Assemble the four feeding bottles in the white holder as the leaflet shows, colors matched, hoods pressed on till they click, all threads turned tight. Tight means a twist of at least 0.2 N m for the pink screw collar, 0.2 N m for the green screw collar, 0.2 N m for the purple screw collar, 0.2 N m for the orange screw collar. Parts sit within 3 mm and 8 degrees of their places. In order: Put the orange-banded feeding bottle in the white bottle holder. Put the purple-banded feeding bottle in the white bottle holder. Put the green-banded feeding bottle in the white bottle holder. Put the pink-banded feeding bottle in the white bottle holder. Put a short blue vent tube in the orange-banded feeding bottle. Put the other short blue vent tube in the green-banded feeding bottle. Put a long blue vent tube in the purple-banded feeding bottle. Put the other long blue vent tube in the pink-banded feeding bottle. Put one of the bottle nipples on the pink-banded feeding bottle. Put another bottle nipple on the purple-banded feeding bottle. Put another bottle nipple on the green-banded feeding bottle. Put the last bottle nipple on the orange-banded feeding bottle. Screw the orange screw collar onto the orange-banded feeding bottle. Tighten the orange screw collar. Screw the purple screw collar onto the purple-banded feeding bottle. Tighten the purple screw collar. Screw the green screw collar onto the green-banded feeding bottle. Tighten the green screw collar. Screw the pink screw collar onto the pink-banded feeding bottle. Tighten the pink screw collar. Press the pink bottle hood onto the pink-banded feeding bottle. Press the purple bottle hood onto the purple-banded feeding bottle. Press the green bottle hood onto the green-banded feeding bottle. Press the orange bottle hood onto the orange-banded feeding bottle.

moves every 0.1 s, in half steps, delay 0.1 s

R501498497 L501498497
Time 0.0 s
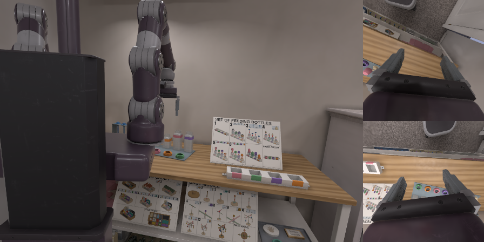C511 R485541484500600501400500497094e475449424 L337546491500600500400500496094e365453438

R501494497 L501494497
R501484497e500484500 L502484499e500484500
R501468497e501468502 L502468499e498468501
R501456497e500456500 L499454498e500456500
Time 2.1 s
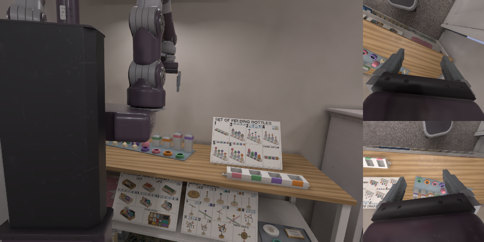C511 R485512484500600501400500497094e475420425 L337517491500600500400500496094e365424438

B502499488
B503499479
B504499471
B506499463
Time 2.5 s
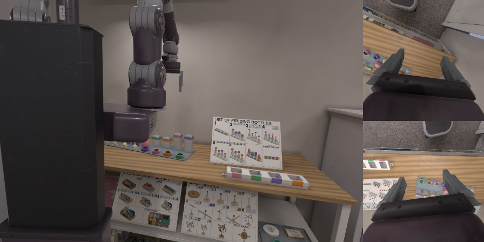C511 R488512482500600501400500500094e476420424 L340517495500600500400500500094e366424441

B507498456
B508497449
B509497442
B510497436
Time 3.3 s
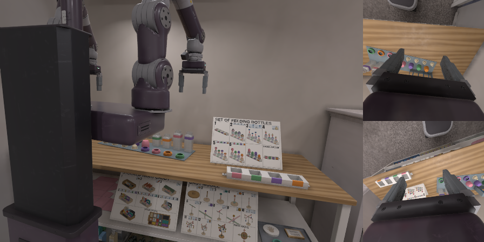C511 R517512463500600501406500535094e484420414 L383517526500600500406500534094e386424465

B513495416
B513495414
B513495414
B513496414
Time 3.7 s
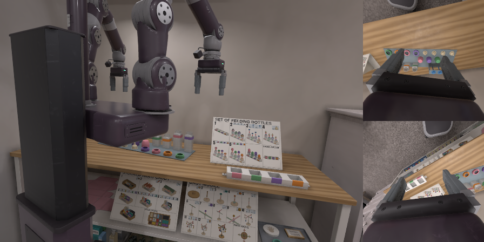C511 R532512445500600500418500557094e488420404 L418517539500600500417500556094e405424478

B513496415
B513496417
B513495420
B512496424
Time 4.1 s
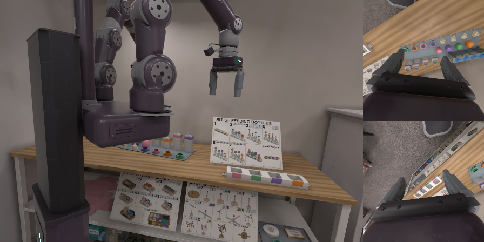C511 R542512423500600500434500575094e490420395 L454517542500600500434500575094e428424487

B511496428
B511497432
B510497438
B509497445
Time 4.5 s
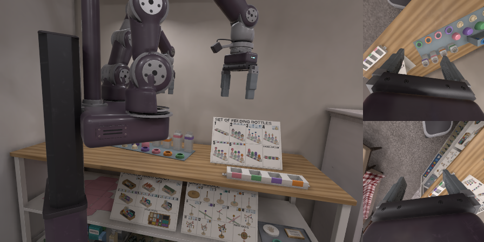C511 R546512403500600500451500587094e489420386 L485517538500600500451500587094e448424489

B507497451
B506498458
B505499466
B504499475
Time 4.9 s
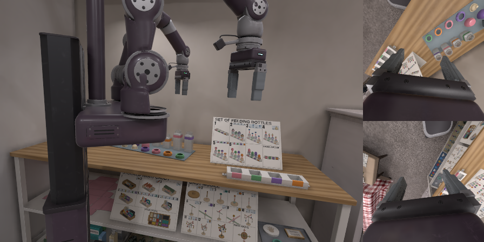C511 R547512390500600500463500593094e488420380 L505517531500600500463500593094e462424488

B503499483
B502499491
B501501493
B503502485
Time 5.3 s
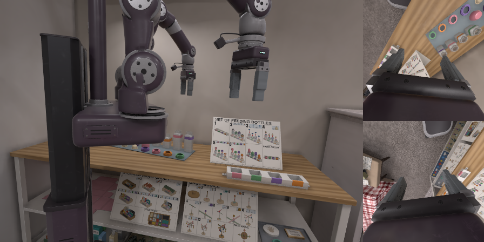C511 R547512386501600500468500595094e487420378 L510517529500600500467500594094e468424487

B506504471
B509506457
B512509445
B514510436
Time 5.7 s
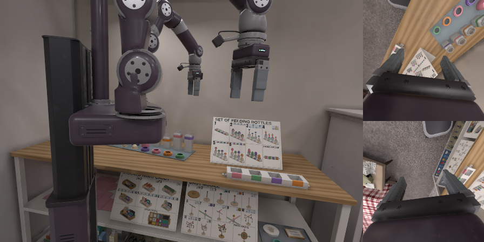C511 R545512379501600500477500597094e486420377 L523517525500600500477500597094e475424488

B516510429
B517510425
B516510425
B515510428
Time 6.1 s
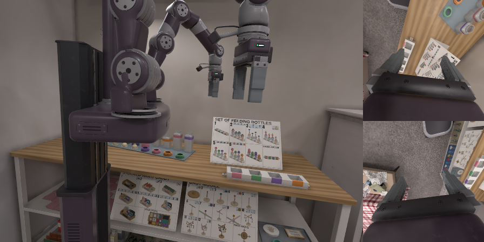C511 R540512366501600500498500600094e482420376 L549517513500600500497500600094e494424487

B514509435
B512508444
B510507456
B507505470
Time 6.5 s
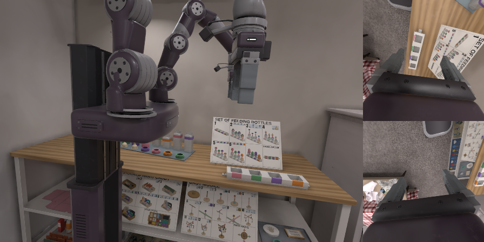C511 R534512355501600500516500599094e478420376 L569517498500600500515500599094e511424482

B503502485
hold
hold
hold
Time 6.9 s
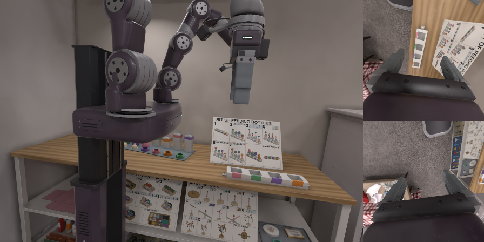C511 R532512353501600500520500598094e477420376 L573517495500600500519500598094e515424480

hold
hold
hold
hold
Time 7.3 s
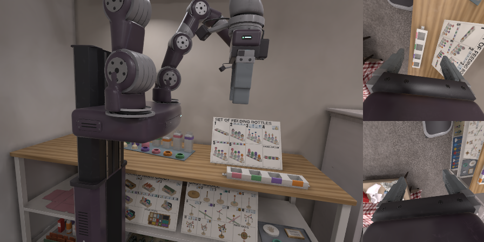C511 R532512353501600500520500598094e477420376 L573517495500600500519500598094e516424480

hold
E503500
E516500
E540501
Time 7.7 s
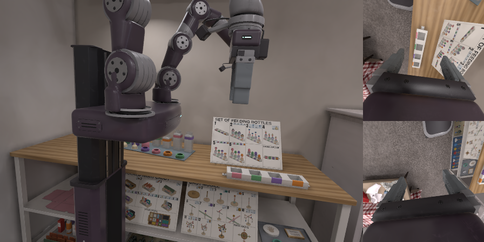C511 R532512353501600500520500598094e477420376 L573517495500600500519500598094e516424480

E570502
E599503
E626503
E647504
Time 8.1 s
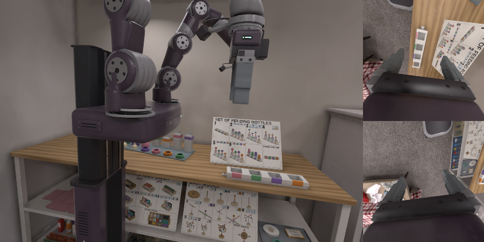C511 R532512353501600500520500598094e477420376 L573517495500600500519500598094e516424480

E661504
E668504
E668504
E661504
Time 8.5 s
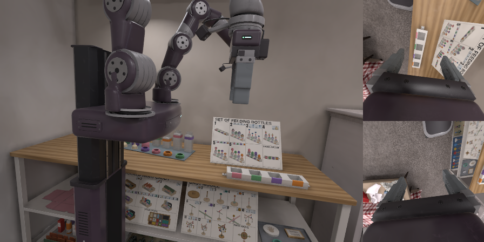C511 R532512353501600500520500598094e477420376 L573517495500600500519500598094e516424480

E646504
E624503
E597503
E565502
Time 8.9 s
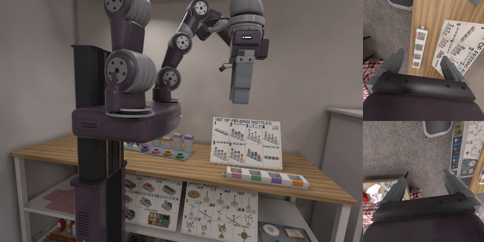C511 R532512353501600500520500598094e477420376 L573517495500600500519500598094e516424480

hold
hold
hold
hold
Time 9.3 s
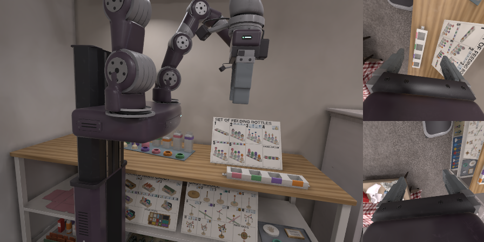C511 R532512353501600500520500598094e477420376 L573517495500600500519500598094e516424480

hold
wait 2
L493476504502498492468
L486456511503494486500
L471456528502484489500
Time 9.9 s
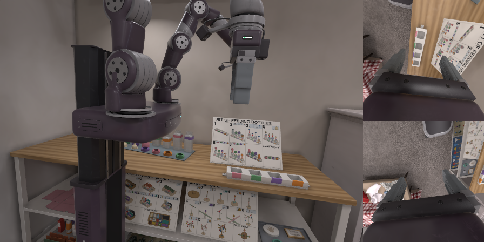C511 R532512353500600500520500598094e477420376 L573514495504600501518499598073e514423480

L454470547501474494500
L443486563500468500500
L435500573499466503500
L430512579499464506500
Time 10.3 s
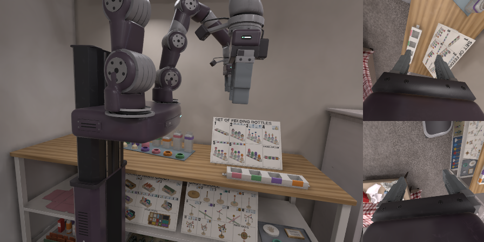C511 R532512353501600500520500598094e477420376 L563509506507600502499498600062e503420480

L426520581500466507500
L425526582500468507500
L425530582499470506500
L425534582499472506500
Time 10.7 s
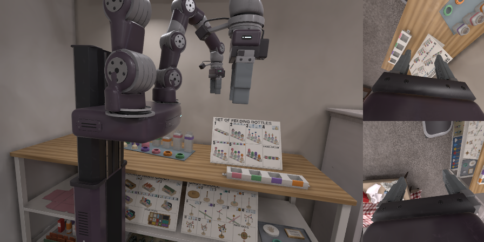C511 R532512353501600500520500598094e477420376 L548514522503600501475499597062e500420483

L425536582501474504500
L425540580501474504500
L427542578499474503500
L427544578499474503500
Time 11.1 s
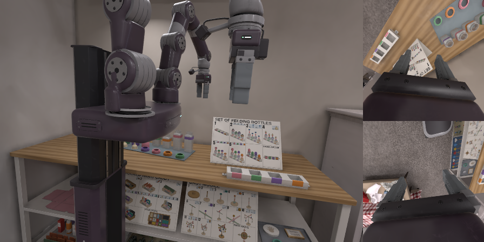C511 R532512353501600500520500598094e477420376 L534521537502600500459500591062e500422492

L428546580502476503500
L429548577502476503500
L430550576501476502500
L430552576501474502500
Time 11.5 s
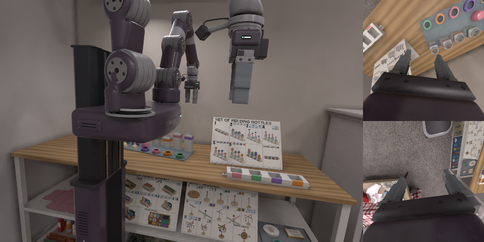C511 R532512353501600500520500598094e477420376 L518532556501600499442501581062e499427506

L430554576503474501500
L431556573504474502500
L433558572504474502500
L436562570501474502500
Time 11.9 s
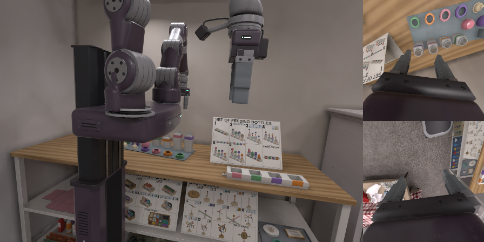C511 R532512353501600500520500598094e477420376 L503543571501600499427501569062e495436521

L438566569501472502500
L438570566503472501500
L440572563503470501500
L444578558503470501500
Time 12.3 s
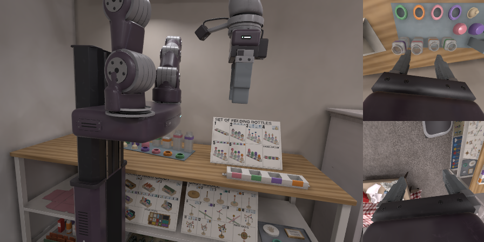C511 R532512353501600500520500598094e477420376 L490557586501600499415501553062e489449535

L451584553501474502500
L462586541501480502500
L474584529503486501500
L485570514
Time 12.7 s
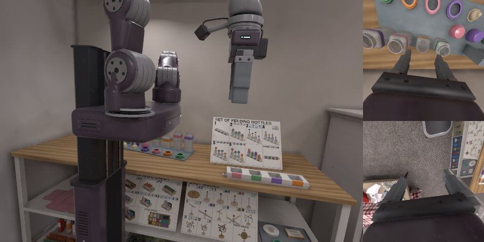C511 R532512353501600500520500598094e477420376 L481574596501600499407501537062e483467546

L493552504503498501500
L499528498
hold
hold
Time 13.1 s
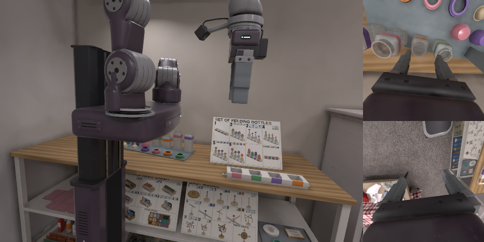C511 R532512353501600500520500598094e477420376 L479584598501600500407501536062e481477549

hold
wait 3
L502498496
hold
L501496497
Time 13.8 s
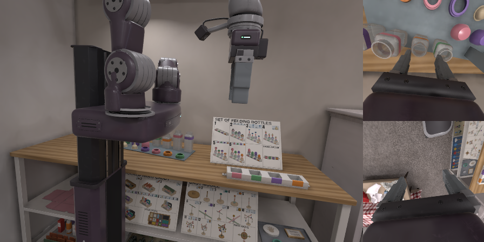C511 R532512353501600500520500598094e477420376 L480584597500600500407500536062e482477549

hold
hold
L508516497
L515534497501498502500
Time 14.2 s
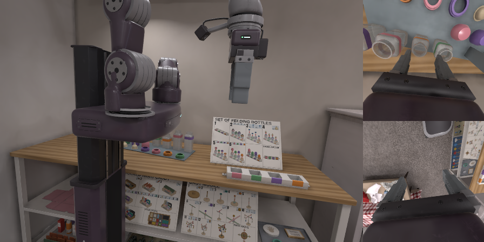C511 R532512353501600500520500598094e477420376 L480584597500600500407500536062e482476549

L514544496
L511542498
L505536497
L503530498
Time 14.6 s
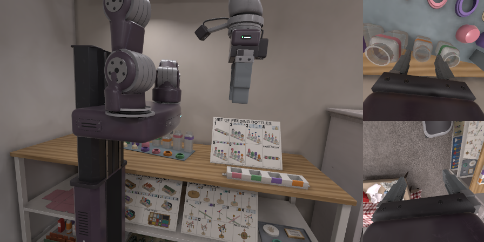C511 R532512353501600500520500598094e477420376 L482591597500600500406500535062e483483550

L501522497
L499514498
hold
L502500499
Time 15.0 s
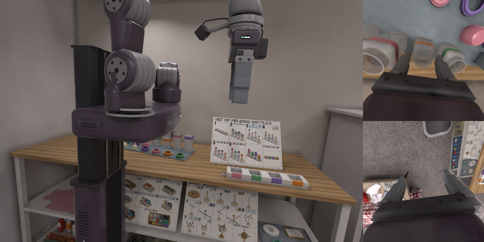C511 R532512353501600500520500598094e477420376 L482597597500600500406500535062e484488551

hold
L501498497
L499498498500500500460
L499498498500500500460
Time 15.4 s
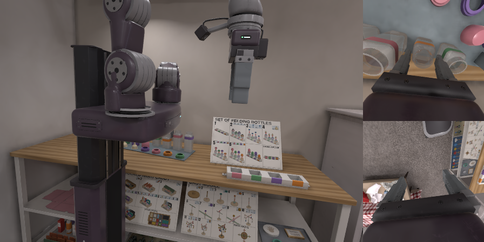C511 R532512353501600500520500598094e477420376 L482598597500600500406500535062e484488551

L501498497500500500460
L501498497500500500490
L501492497500500500490
L501464497500500500490
L501432497
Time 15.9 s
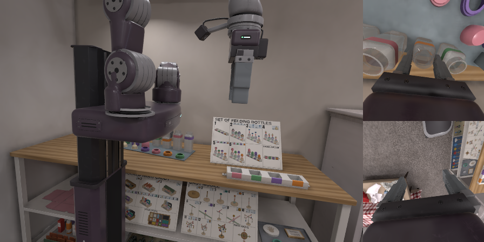C511 R532512353501600500520500598094e477420376 L482598597500600500406500535054e484488551

L499404498
L501390497
L507384493
L516388485
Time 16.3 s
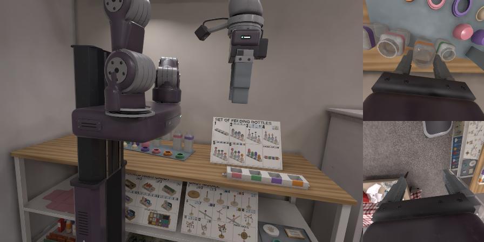C511 R532512353501600500520500598094e477420376 L482580597500600501406499535054e484473548

L535400470
L553416453497498499500
L570434438499496498500
L579450430500494500500
